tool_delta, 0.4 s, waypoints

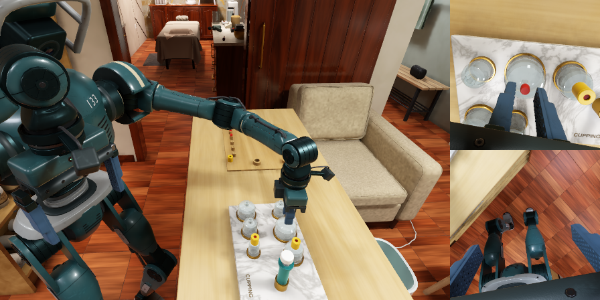R -215 306 286, 0 100 0, -48 0 -88, 110. L 171 540 476, 2 100 1, -6 1 -100, 24. Base. Camera 637, 0 57 82, 100 0 0

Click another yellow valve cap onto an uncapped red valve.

R500500500 L474444480500500490516 B500500500
